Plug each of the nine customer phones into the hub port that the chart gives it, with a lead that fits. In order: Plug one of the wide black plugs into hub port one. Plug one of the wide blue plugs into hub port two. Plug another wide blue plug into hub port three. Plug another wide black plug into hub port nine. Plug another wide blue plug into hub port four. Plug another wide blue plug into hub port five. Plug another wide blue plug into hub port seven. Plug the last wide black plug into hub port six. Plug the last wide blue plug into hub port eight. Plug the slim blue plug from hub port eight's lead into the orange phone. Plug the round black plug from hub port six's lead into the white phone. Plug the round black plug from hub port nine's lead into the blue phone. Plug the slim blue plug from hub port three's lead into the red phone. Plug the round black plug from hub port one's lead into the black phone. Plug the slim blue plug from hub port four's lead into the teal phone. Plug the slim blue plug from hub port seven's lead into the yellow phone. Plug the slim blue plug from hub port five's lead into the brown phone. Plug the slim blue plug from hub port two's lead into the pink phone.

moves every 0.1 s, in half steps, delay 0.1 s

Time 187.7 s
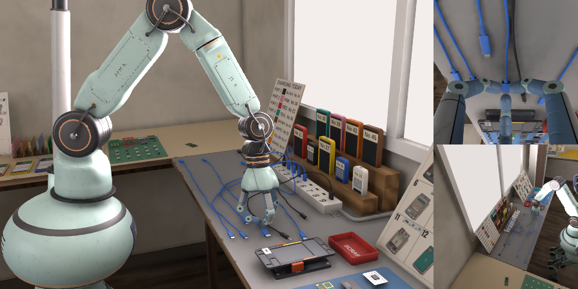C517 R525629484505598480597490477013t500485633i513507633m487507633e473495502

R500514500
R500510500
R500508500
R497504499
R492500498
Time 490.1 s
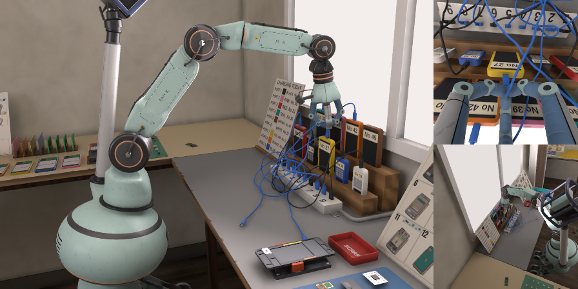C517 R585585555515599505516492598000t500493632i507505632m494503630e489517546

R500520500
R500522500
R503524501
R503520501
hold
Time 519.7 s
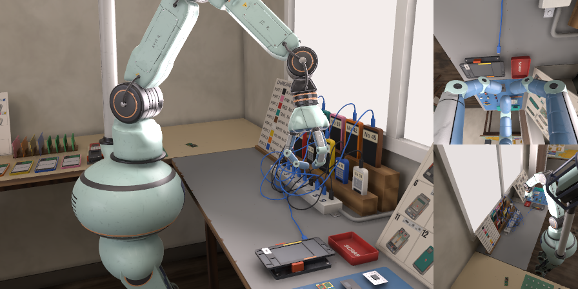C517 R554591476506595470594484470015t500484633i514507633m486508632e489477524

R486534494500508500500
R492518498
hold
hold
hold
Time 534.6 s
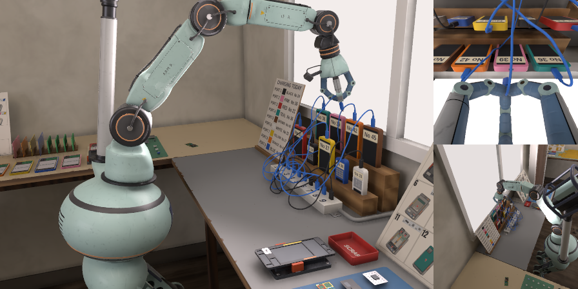C517 R597566567528595509521485597000t500492632i507505633m494503631e494499550

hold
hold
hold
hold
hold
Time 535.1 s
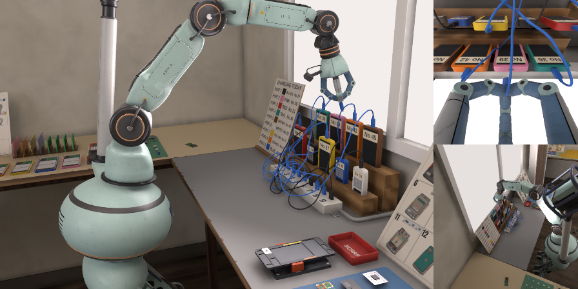C517 R597566567528595509521485597000t500492632i507505633m494503631e494499550

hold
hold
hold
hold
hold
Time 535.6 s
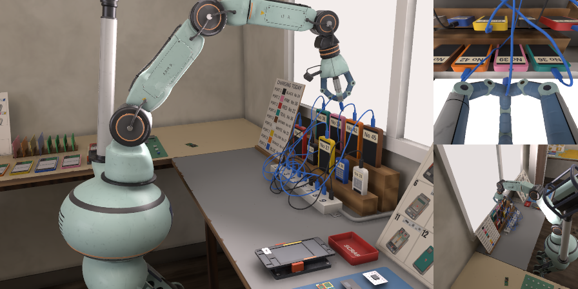C517 R597566567528595509521485597000t500492632i507505633m494503631e494499550

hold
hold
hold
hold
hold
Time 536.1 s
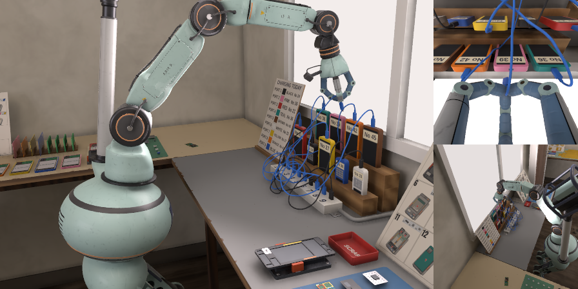C517 R597566567528595509521485597000t500492632i507505633m494503631e494500550

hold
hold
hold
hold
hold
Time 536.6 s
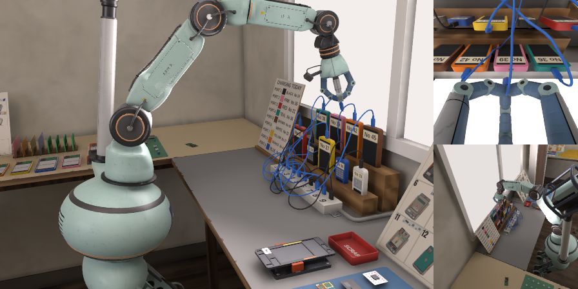C517 R597566567528595509521485597000t500492632i507505633m494503631e494499550

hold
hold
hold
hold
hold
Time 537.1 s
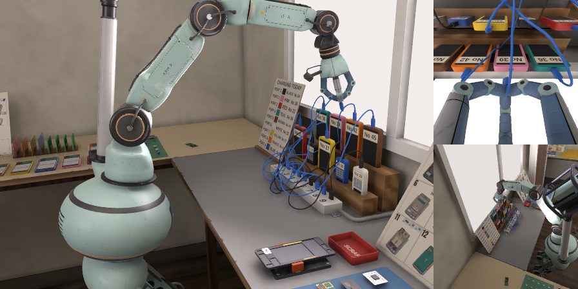C517 R597566567528595509521485597000t500492632i507505633m494503631e494499550

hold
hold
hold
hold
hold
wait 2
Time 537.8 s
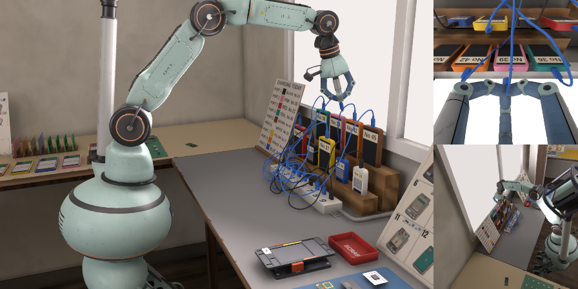C517 R597566567528595509521485597000t500492632i507505633m494503631e494499550

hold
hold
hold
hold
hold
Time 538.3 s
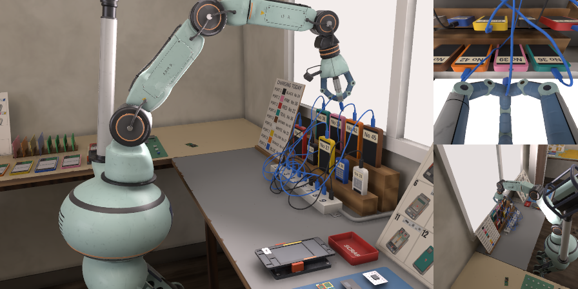C517 R597566567528595509521485597000t500492632i507505633m494503631e494499550

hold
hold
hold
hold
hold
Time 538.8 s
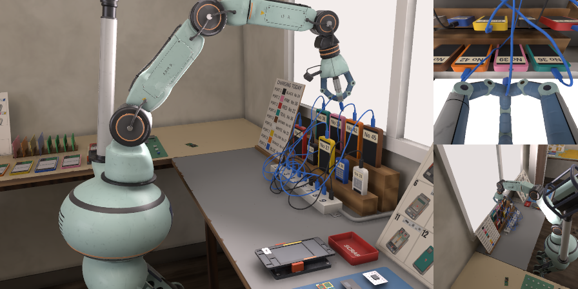C517 R597566567528595509521485597000t500492632i507505633m494503631e494499550

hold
R500500500498502501500t500504497i494496495m504498497
R497500499498512501500t500507495i490494492m508496494
R494500501500522500500i490493492
R490500503500532500500t500507495m508496494
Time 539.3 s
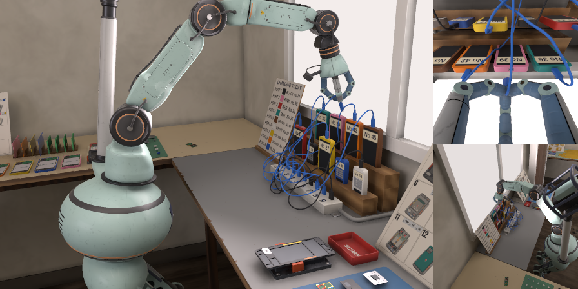C517 R597566567528596507524485596000t500492632i507505633m494503631e494499550

R489502501500536500500i490493492
R490502503500534500500
R492502502500528500500
R496500500
R498500501500504500500
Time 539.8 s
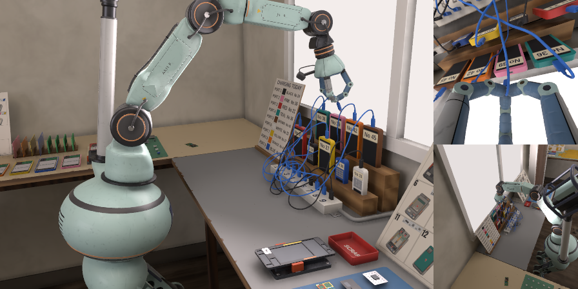C517 R595567567529596499552485584000t500493632i507505632m494503631e491498552

R500500500
hold
R500500500
R497502504
R495506507
R491508509
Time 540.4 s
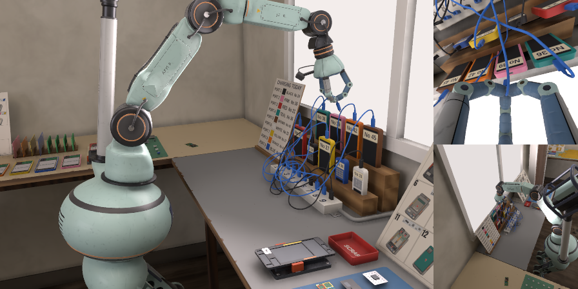C517 R594567568529596499553485583000t500493632i507505632m494503631e491498552

R491508509
R496506505
R500506500
R500508500
R500508500
